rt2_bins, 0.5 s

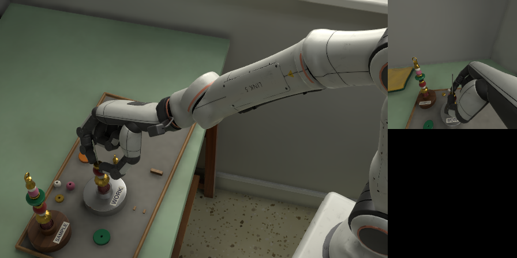R 604 129 133, 19 55 -81, 98 -18 10, 4, tips 25 47 155, 26 81 158, 9 64 90, -14 61 80, -31 59 73. Base. Camera 102 588 1144, 30 -51 -80, -86 -52 0

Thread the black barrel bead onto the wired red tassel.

0 128 128 128 128 128 128 230 127 121 129 127 137 128 128 127 135 127 128 133 128 126 131 128 128 128
